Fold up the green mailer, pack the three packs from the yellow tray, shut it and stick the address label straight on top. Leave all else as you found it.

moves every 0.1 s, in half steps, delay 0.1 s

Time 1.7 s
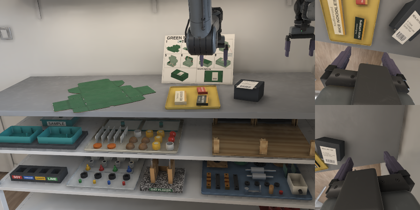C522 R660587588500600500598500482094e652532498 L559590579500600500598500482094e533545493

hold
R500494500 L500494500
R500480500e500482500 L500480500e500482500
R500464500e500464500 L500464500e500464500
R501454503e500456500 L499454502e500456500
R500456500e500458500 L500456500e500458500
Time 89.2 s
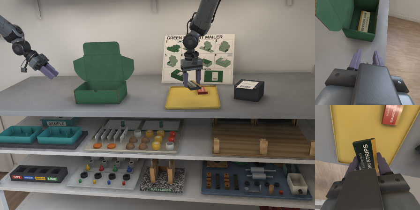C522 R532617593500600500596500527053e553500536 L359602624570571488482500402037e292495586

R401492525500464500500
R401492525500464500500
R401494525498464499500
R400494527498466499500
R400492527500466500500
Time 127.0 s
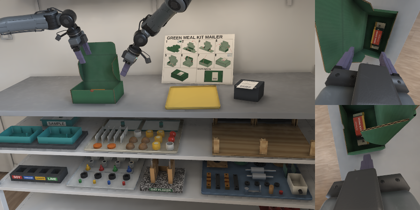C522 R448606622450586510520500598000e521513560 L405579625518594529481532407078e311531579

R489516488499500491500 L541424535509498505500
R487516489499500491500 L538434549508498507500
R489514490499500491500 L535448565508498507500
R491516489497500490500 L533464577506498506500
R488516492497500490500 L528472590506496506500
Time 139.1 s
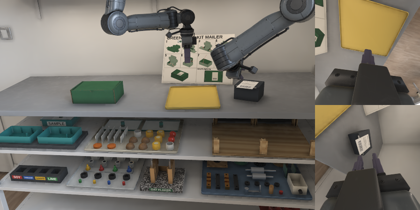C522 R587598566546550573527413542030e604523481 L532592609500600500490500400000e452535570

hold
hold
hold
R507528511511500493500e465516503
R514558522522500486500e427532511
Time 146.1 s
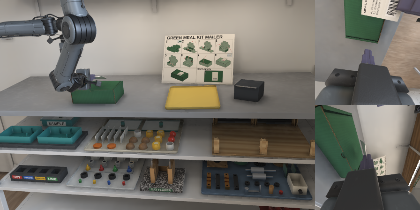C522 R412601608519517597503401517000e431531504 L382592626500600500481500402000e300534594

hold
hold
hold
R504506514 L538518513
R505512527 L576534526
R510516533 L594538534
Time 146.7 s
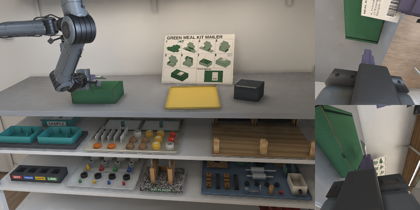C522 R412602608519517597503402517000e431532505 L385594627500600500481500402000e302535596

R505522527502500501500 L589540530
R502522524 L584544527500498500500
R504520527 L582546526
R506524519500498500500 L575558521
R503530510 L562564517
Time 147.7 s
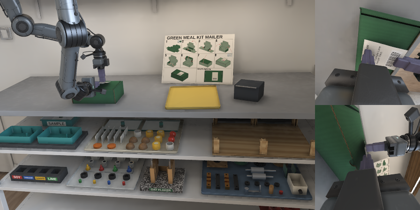C522 R414613618518514597503401514000e420536519 L418618637499600500481500402000e336534618

hold
hold
R499500496
R497498478
R497496454498500499540
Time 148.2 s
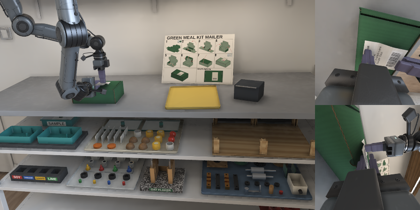C522 R415613617518514597503401514014e420536519 L418619637500600500481500402000e336534618

R507488429487500502540e558480435 L500508500
R521474420475500506532e599462413 L499506497
R538466414466500505500e614446408 L499496491
R542456421466500505500 L495486477
R545444437468500506500 L491486457
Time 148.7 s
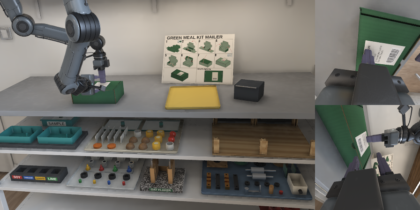C522 R418608600518530594505405530054e438528501 L418619636500600500481500402000e335534618

R546444446470500507500 L488498443
R529464465482500504500 L491514457
R510488491 L496522486
L497516503
L498506499
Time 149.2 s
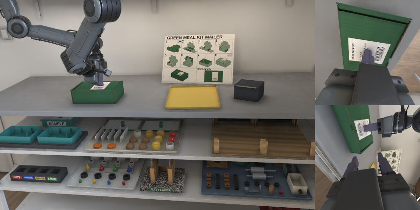C522 R427598588516550585510413549060e455514489 L416619627500600500481500402000e332535615

L497494497
L496484488
L494486462
L490498442
L491514457
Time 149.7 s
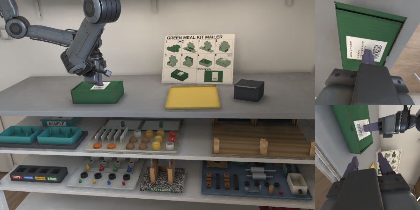C522 R427598588516550585509413549060e455514489 L416617623500600500481500402000e330536613

L498524487
L502516501
L499502502499498497540
L490476503498498499540
L480446508500500500540
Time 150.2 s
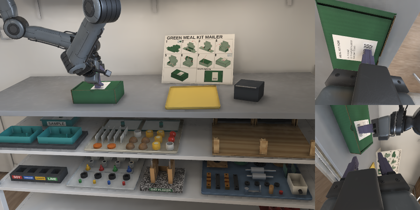C522 R427598588516550585509413549060e455514489 L415619617500600500482500402000e329536612

L469434517500500500540
L456438523499500502540
L448442529499500502532
L440446532500500500500
L438450534
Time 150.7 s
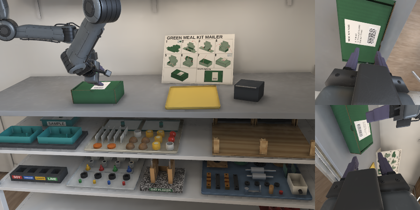C522 R427598588516550585509413549060e455514489 L405604622500600500482500402056e318537607

L441454531
L464470519
hold
hold
hold
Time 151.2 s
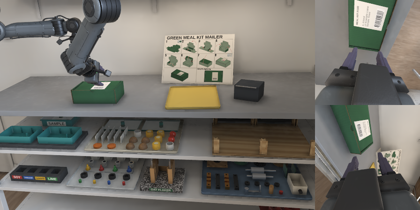C522 R427598588516550585509413549060e455514489 L394594628501600499482500402060e309537599

hold
hold
hold
hold
hold
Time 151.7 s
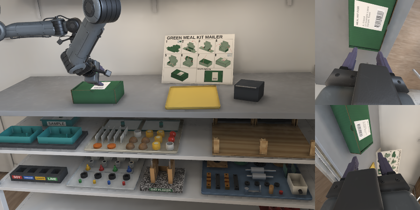C522 R427598588516550585509413549060e455514489 L394594628500600500482500402060e309537600

hold
hold
hold
hold
hold
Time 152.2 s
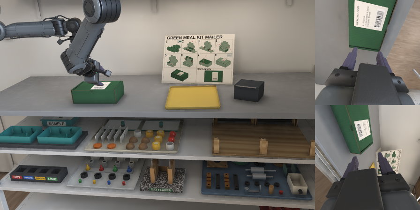C522 R427598588516550585509413549060e455514489 L394594628500600500482500402060e309537600

done
